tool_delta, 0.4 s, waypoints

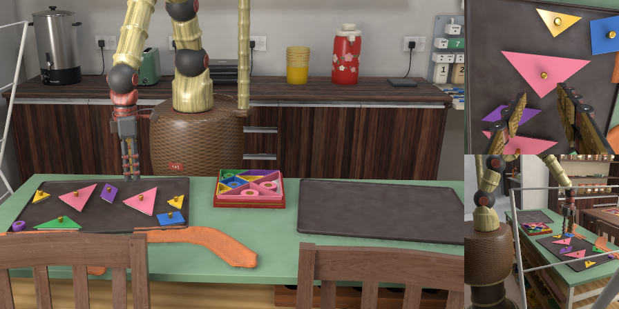R -300 564 1330, 1 100 1, 22 1 -98, 48. Base. Camera 675, 0 36 93, 100 0 0

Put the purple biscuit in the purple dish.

R357541499500499500500 B500500500
